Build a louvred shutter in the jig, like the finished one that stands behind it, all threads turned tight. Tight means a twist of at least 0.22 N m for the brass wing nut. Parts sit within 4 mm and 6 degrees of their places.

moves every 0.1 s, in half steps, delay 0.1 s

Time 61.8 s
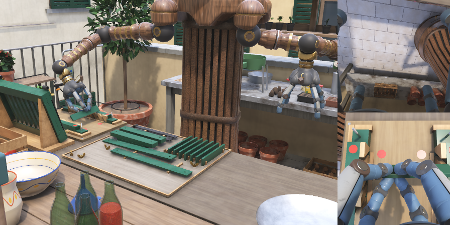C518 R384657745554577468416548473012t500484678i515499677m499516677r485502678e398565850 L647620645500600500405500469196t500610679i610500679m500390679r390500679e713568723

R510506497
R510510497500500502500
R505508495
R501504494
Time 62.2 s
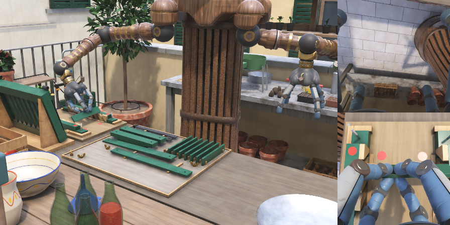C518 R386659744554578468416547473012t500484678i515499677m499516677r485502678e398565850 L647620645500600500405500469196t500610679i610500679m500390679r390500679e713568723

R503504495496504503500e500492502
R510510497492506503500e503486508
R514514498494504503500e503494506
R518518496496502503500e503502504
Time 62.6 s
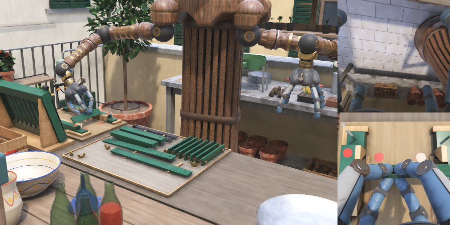C518 R387661743552578465415545474012t500484678i515499677m499516677r485501678e398564850 L647620645500600500405500469196t500610679i610500679m500390679r390500679e713568723

R519522489498502502500e500508498
R519524489e499514496
R517522492
R515516494
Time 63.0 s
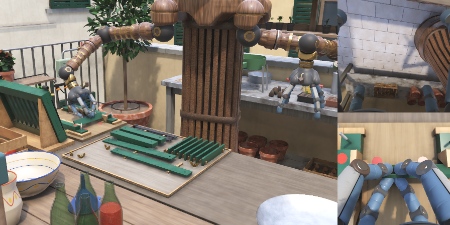C518 R390665741551578463414544475012t500484678i515499677m499516677r485501678e398566850 L647620645500600500405500469196t500610679i610500679m500390679r390500679e713568723

R511510494
R506506497
hold
hold
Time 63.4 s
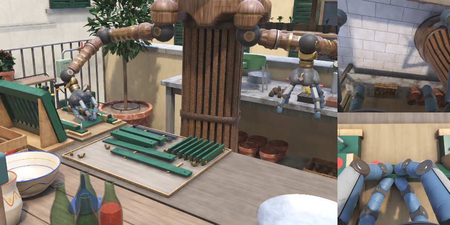C518 R393669739551578463414544475012t500484678i515499677m499516677r485501678e398568849 L647620645500600500405500469196t500610679i610500679m500390679r390500679e713568723

hold
Rt499504498i495504498m504495498r505496498
R501496504t500499500i499500500m500499500r501500500
Ri501500500m500501500r499500500
R498496502t500498500i502500500m501502500r498499500
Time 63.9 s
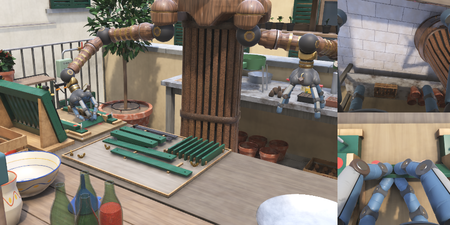C518 R393669739551578463414544475013t500483678i516498678m499516678r484502678e398568849 L647620645500600500405500469196t500610679i610500679m500390679r390500679e713568723

R498496502t500498499i503501499m501502499r498499499
R499494504t500498500i503501500m501503500r497499500
R495488507t500498500
R493482507m501502500r498499500
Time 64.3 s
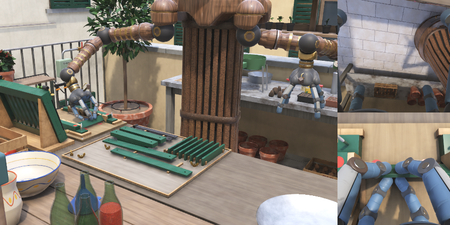C518 R392668740551578463414544475019t500480678i519499677m499519678r481502678e398568850 L647620645500600500405500469196t500610679i610500679m500390679r390500679e713568723

R493472507i502500500r498499500
R500462502t500499501i503501501m501502501r498499501e499470504
R525452489503500504500t500498501r498499501
R553448473505500507500i502501501m500502501r498499501
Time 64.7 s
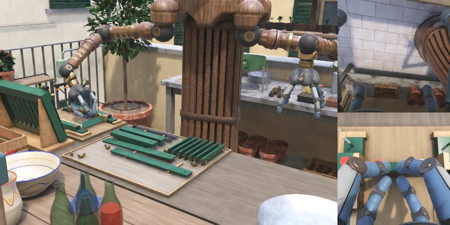C518 R391661740550578463414544475022t500479678i521499678m500521678r479501678e398564851 L647620645500600500405500469196t500610679i610500679m500390679r390500679e713568723

R577462457507500509500
R592482447508500511500m500501500e474446457
R595492444508498511500e468446444
R596492446508500511500e466446428
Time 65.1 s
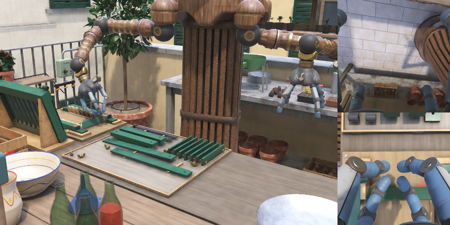C518 R409654730544584468410538477025t500478679i522500678m500522679r478500679e395551846 L648620645501600500405501469196t500610679i610500679m500390679r390500679e713568723

R598492446508500511500e464446418
R598490446508500511500e464444402
R598494446508500511500e466450386
R595494444508500511500
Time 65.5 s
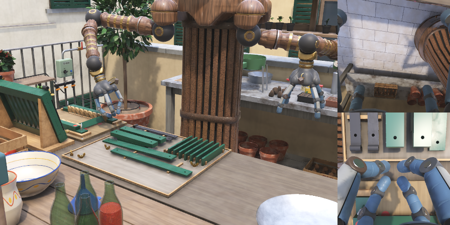C518 R430654718536590474407531479025t500478679i522500678m500522679r478500679e387539827 L647620645500600500405501469196t500610679i610500679m500390679r390500679e713568723

R595494444508500511500
R596496446508500511500
R596496446508500511500e492504356
R596496446508500511500e503508346
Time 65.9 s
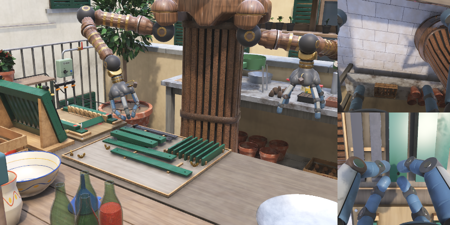C518 R451653705528594480405524481025t500478679i522500678m500522679r478500679e382533798 L648620645500600500405501469196t500610679i610500679m500390679r390500679e713568723

R597498444508500511500e513518343
R597500444508500511500e525526343
R596502446508500513500e540524339
R596502446508500513500e553520341
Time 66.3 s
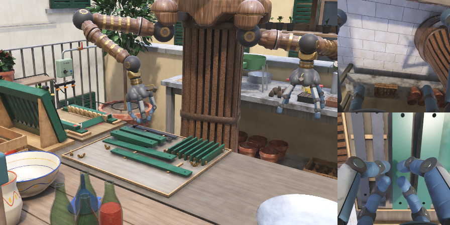C518 R472653692519597487403516482025t500478679i522500678m500522679r478500679e384536763 L648620645500600500405500469196t500610679i610500679m500390679r390500679e713568723

R596502446508500511500e564518350
R594504447508500511500e575516358
R594504447508500511500e587518367
R594504447508500511500e596514376
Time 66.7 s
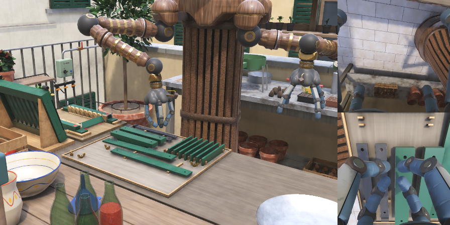C518 R493654680509599493402508482025t500478679i522500678m500522679r478500679e398540729 L648620645500600500405500469196t500610679i610500679m500390679r390500679e713568724

R592506449508500511500e601512387
R586508452506500511500
R562514465503500508500
R534518483503500504500
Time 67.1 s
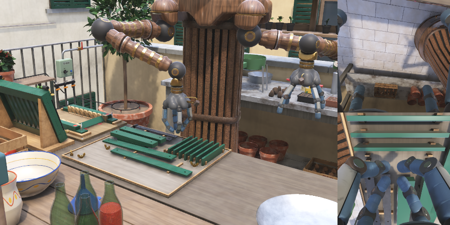C518 R513656669501600500401501483025t500477679i522500678m500522679r478500679e420543704 L648620645500600500405500469196t500610679i610500679m500390679r390500679e713568724

R509512495
hold
R498498502
hold
